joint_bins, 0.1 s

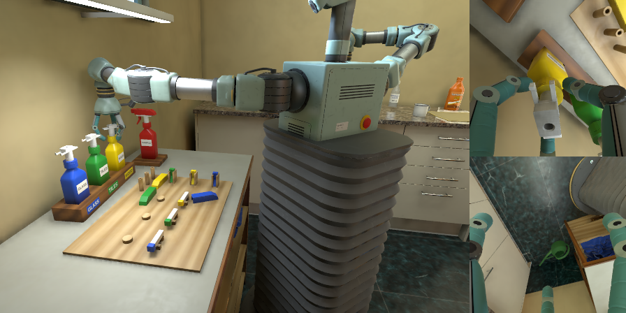R joints 0 116 15 126 -93 104 96, 306 -388 312, 0 0 -100, 0 100 0, 142, tips 0 -82 147, 71 41 147, -71 41 147. L joints 90 56 -83 46 -134 117 167, 538 586 176, 0 0 -100, -80 -60 0, 44, tips 0 30 146, 26 -15 147, -26 -15 147. Torso joints 391. Base. Camera -569 703 494, 80 -48 -36, -51 -86 2

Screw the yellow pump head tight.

128 128 128 128 128 128 128 255 128 128 128 128 128 128 128 128 128 128 128 128 128 128 128 128 67 128 125 128 125 130 128 131 131 129 128 128 128 128
